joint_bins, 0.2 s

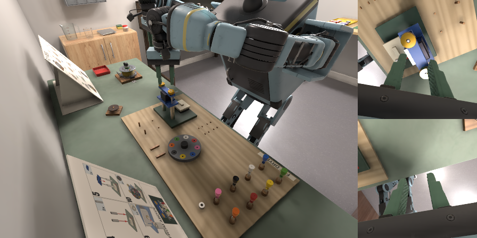R joints 155 65 -103 120 -67 100 59, 402 -310 231, 0 0 -100, -7 -100 0, 32. L joints 133 4 -89 80 103 -94 -53, 496 -43 189, 1 0 -100, 78 -63 1, 35. Torso joints 383. Base. Camera 801 510 522, -42 -65 -64, -83 56 -3

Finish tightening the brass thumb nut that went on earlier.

129 128 128 128 128 128 128 74 133 124 122 123 133 131 196 82 127 128 128 128
